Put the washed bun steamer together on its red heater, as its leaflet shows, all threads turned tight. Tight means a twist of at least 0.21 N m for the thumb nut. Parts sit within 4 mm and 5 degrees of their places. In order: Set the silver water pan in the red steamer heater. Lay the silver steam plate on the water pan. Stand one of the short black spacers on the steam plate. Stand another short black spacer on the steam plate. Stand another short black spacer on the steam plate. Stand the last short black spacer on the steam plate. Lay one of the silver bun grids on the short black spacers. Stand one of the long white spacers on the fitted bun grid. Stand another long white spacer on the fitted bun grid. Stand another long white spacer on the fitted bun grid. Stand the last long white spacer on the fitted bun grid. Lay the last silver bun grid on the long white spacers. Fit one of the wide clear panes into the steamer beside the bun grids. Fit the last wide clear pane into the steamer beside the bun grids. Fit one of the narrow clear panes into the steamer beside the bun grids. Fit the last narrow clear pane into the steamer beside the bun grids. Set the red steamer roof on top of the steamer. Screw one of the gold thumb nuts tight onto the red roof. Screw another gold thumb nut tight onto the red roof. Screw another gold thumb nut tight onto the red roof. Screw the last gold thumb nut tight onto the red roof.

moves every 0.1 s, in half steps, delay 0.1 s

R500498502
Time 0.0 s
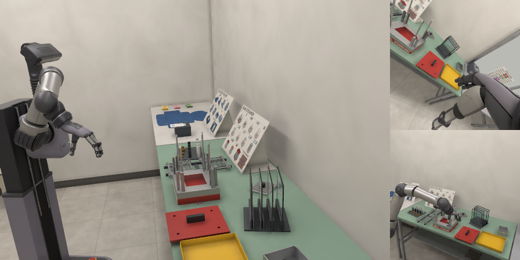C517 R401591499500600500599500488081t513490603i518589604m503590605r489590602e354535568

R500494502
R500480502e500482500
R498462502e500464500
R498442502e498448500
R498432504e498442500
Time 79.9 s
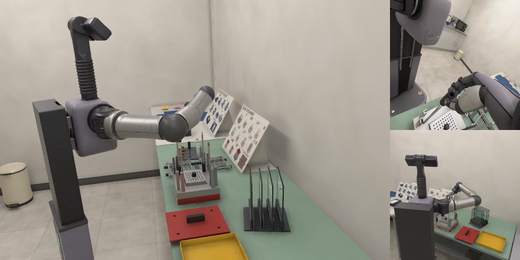C517 R475601571475595482434497575011t513528604i520551605m506551605r492536547e475573497

R500518500
R498518500e498512494
R498518500
hold
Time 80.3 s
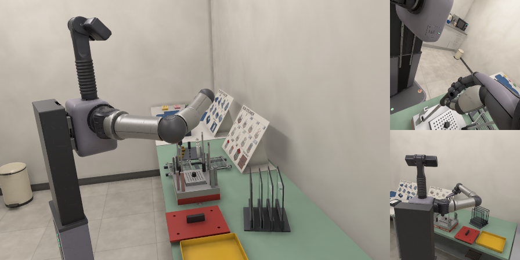C517 R476604571477596483434497575011t513528604i520551605m506551605r492536547e474574497

R498506502
R498502502
hold
hold
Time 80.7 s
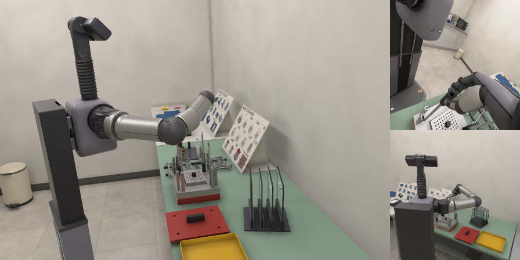C517 R476605571477596483434497575011t513528604i520551605m506551605r492536547e474575496

R498510502498500500500
R498522502494500500500
R498540502
R498558502494500500500
R498580502t500511497i499494498
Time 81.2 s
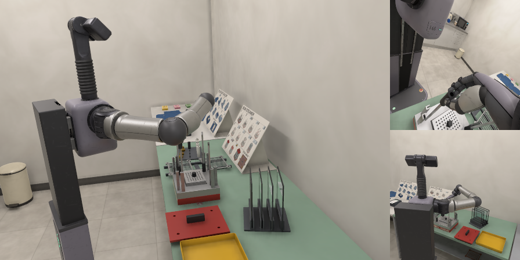C517 R476608571476595481434498575011t513528604i520551605m506551604r492536547e474575497

R498602502t499512496
R500606502t499511497
R498608500t500510497i499495498m499495498
R498608500e500538506
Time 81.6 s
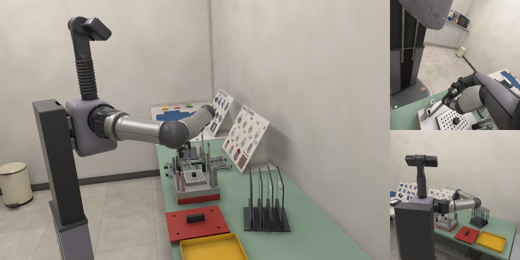C517 R476624571476595480434500575010t513528604i520551605m506551605r492536547e475580497

R498610502
R498608502
R498602502
R498586502
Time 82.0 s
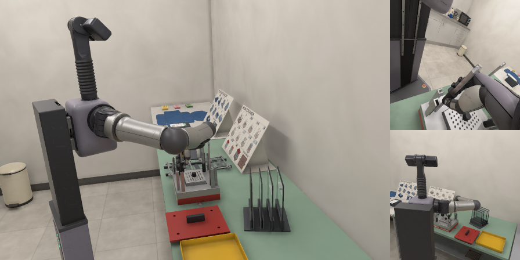C517 R476642571476595480434500575010t513528604i520551605m505551605r492536547e475585499

R498568502
R498550502
R498538502
R498524502
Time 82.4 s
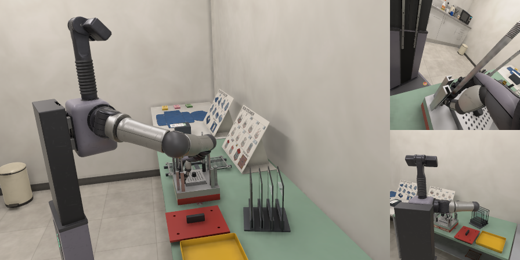C517 R476653571476595480434500575010t512528604i520551604m505551605r492536547e475588501

hold
hold
hold
hold
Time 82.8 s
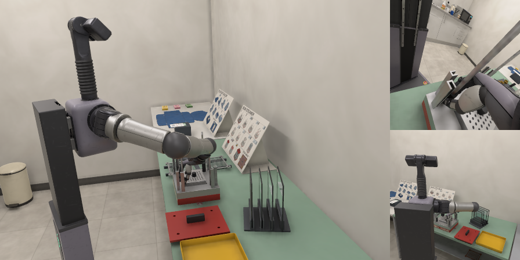C517 R475655571476595480434500575010t512528604i520551604m505551605r492536547e476589502

R500504502
R500510502
R498514502
R498514502
hold
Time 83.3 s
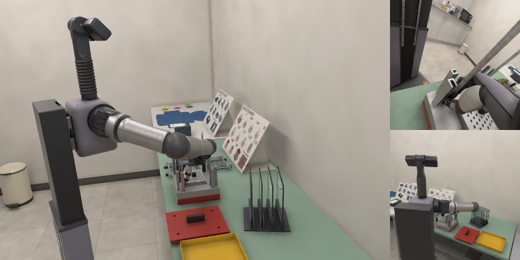C517 R476657571476595480434500575010t513528604i520551604m505551605r492536547e476590502

R498504502498500500500
hold
Rt501511496i499494498
Rt501513496i498493498m500494498
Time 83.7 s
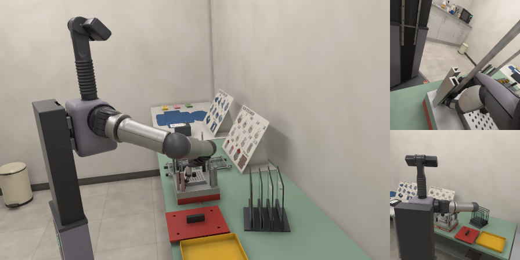C517 R475657571476595479434500575010t513528604i520551604m505551604r492536547e476590502

Rt501515495i498492497m500493497
Rt501511497i499494498m500495498
Rt500504499i500498499m500498499
R500498500t500499500i501501500m500501500
Rt500498500i500503500m500503500
R500494500t500497500i500503500m500504500
R498474502t500496500i500504500m500505500
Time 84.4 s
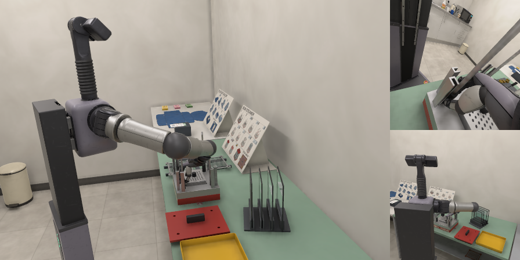C517 R476657571476595479434500575014t512526604i520553605m505552604r492536547e476590502

R498448502t500489500i500511501m500511501r500499504
R498410502i500509501r500498505e494474478
R500382506500502500500t500492500i500507500r500498506
R504374528498508502500r500499505
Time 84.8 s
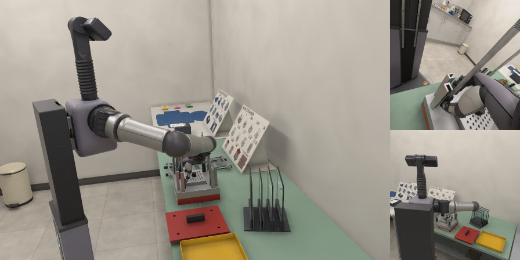C517 R476649572476595479434500575033t512517604i520563605m505563605r492534551e475586500

R511380556498514504500
R517394588496522508500
R524406610494528510500
R526414622494532510500e533482585
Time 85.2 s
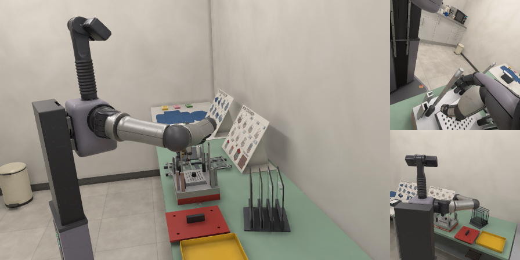C517 R477632578474594480439500579037t512514604i520564605m505564605r492534555e477582503

R528416626494534510500e532484597
R526422626494534508500
R526426622496532508500
R520442606496526508500
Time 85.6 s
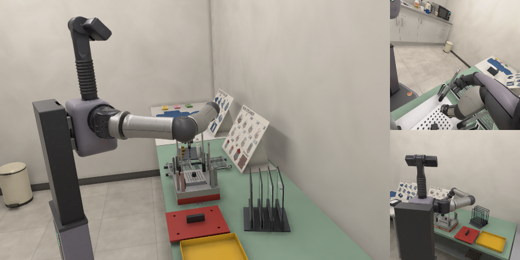C517 R482617600464592482456500590037t512514604i520564605m505564605r492534555e483578522

R515458582498522506500
R509476552
hold
hold
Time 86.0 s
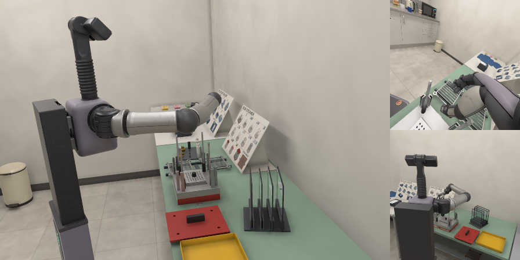C517 R485611612459590485466500594037t512514604i520564605m505564605r492534555e484576530

R498496502
hold
hold
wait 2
B502501502
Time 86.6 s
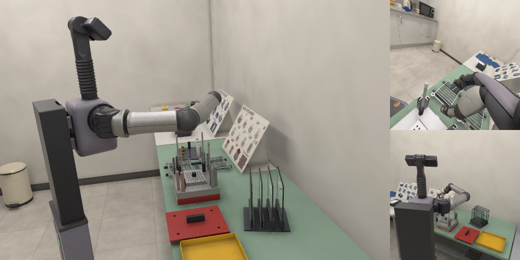C517 R485610613459590486467500594037t512514604i520564605m505564605r492534555e484576531

B508505506
B518511513
B527517521
B535523528
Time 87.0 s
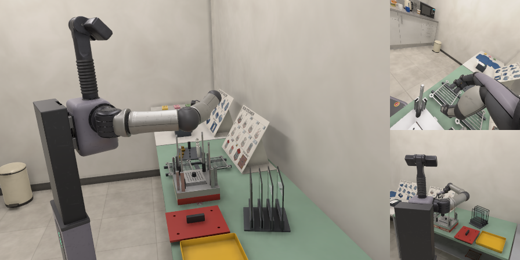C517 R485610620460590485464499593037t512514604i520564605m505564605r492534555e489576542

B542527533
B548531537
B552534541
B555536544
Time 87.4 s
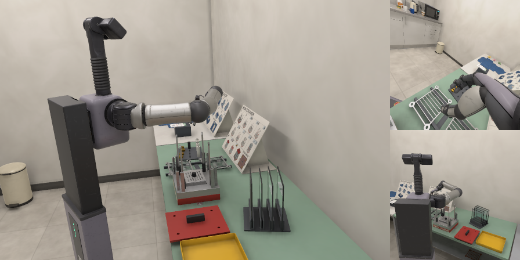C517 R488610652461590481455500589037t512514604i520564605m505564605r492534555e500576575

B556537545
B556537544
B554536543
B551534541
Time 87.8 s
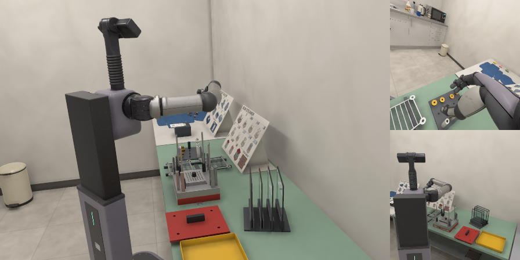C517 R487610688464590476445500583037t512514604i520564605m505564605r492534555e507576607

B546530537
B540526532
B533521526
B525516520
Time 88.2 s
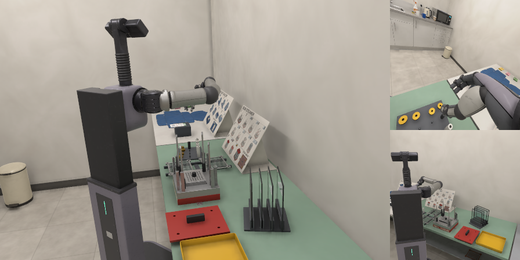C517 R481610725467590472435500576037t512514604i520564605m505564605r492534555e511576649

B516510513
B507504505
hold
hold
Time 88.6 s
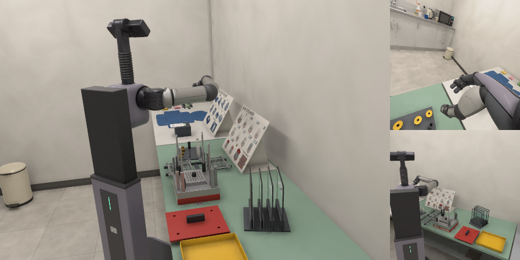C517 R479610734468590471433500574037t512514604i520564605m505564605r492534555e511576657

hold
hold
hold
hold
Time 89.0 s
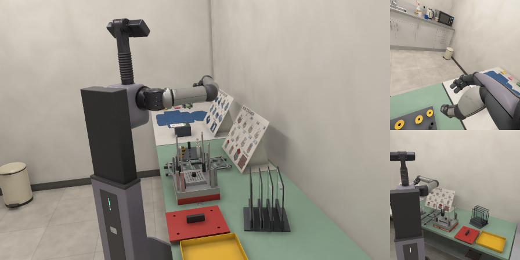C517 R479610733468590471433500574037t512514604i520564605m505564605r492534555e511576657

hold
hold
hold
hold
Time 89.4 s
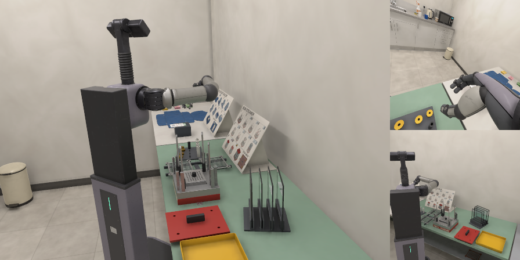C517 R479610733468590471433500574037t512514604i520564605m505564605r492534555e511576657

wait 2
R496528500
R496564498
R498608496
R498640496e494564502
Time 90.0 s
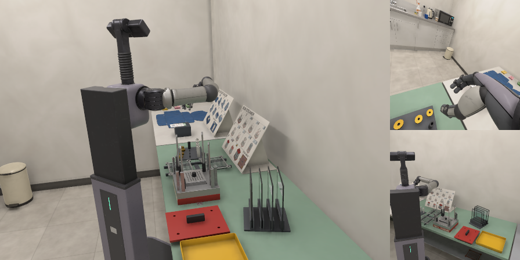C517 R479616733468590471433500574037t512514604i520564605m505564605r492534555e511579657

R498660496
R496668494
R496658494
R496640496
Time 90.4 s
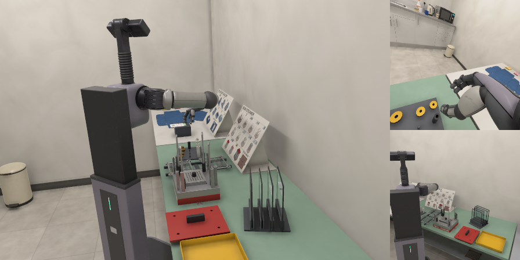C517 R479641733467590471433500574037t512514604i520564605m505564605r492534555e509590658

R498616496
R498590498e480546514
R498558498e486534508
hold
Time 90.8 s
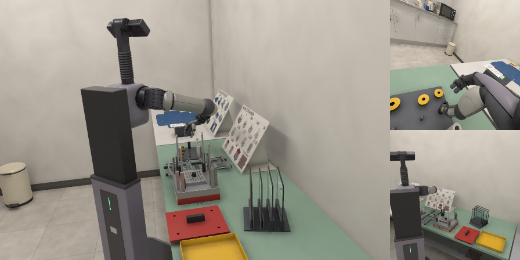C517 R479659732468590471433500574037t512514604i520564605m505564605r492534555e505597660

hold
hold
hold
hold
R496522500t500509500i500492500m500491500
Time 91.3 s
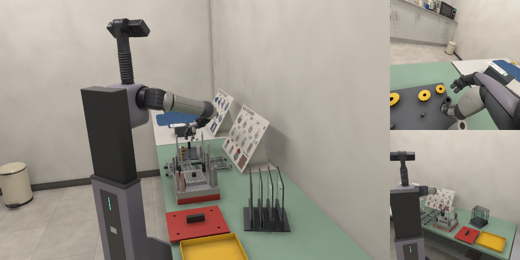C517 R479661732468590471433500574037t512514604i520564605m505564605r492534555e505598660

R496542500t500513500i500489500m500488500
R496542500t500513500i500489500m501488500
R498526500t500510500i499490500m500494500
Rt500504500i499496500m500494500
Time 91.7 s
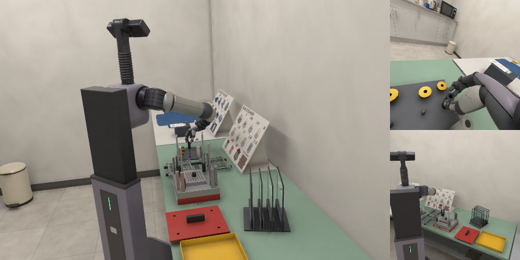C517 R479667732468590471433500574013t513526605i520552605m505552606r492534555e503601662

Rt500498499i500496500m500499499
R498502500t501506498i500499499m500496498
Rt501514495i499496498m500494497r500500498
Rt502519494i499494498m500492497
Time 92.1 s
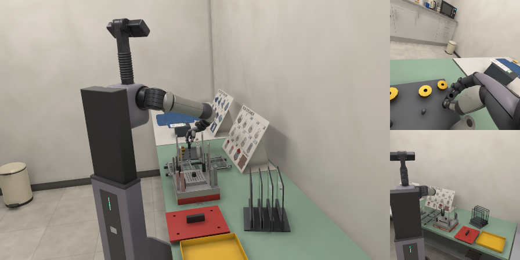C517 R479667732468590471433500574011t513527604i520551605m505551605r492534555e503601662

R498496500t501517494r500500497
R498470500
R498440500m499491496r500500498
R498398500r500500498
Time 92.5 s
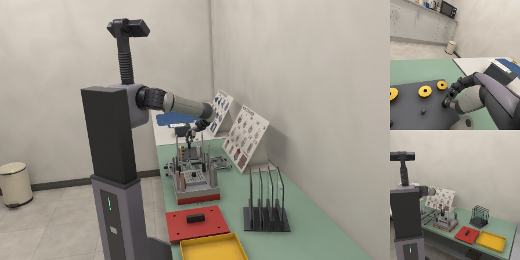C517 R479664732468590471433500574010t513528604i521550605m506552606r492534552e504599661

R498372500e530444478
R496374498500498500500i498493497r500500498
R496396498
R498434498t500515495r500500498
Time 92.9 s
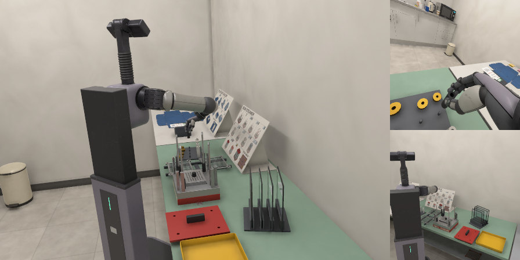C517 R479647732468590471432500574010t513528604i520550605m505552605r492534550e508592658

R498464500
hold
Ri499494498r500501499
hold
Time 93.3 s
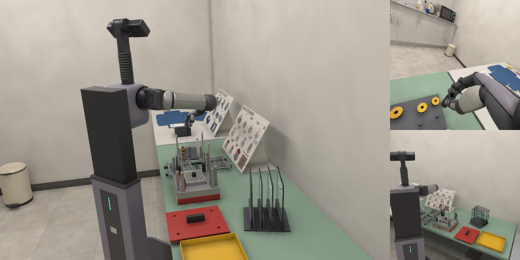C517 R479641732468590471432500573010t512528604i520550605m505551605r492534548e509589657

hold
B499499500
Rr500501499 B496496500
B490490500
B482482500
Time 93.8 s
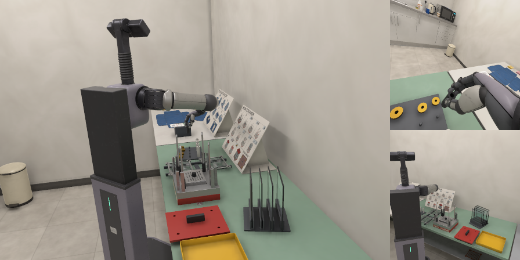C517 R479641731468590470432500573010t512528604i520550605m505552605r492535547e510589655

B475475500
B469469500
B463463500
B459458501
